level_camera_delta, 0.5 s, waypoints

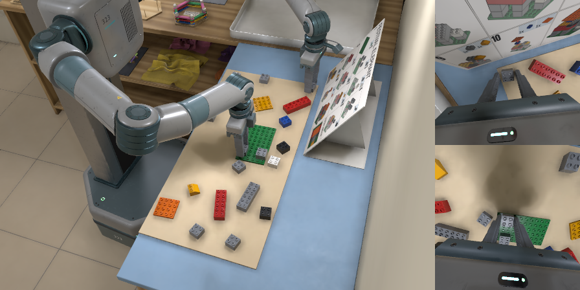R -12 1110 938, 0 100 0, 33 0 94, 35. L 247 1117 1227, 0 100 0, -50 0 -87, 46. Camera 1142, -6 76 65, 100 8 0

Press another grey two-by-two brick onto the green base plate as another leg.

R500490500500500500503 L494486492500505500475
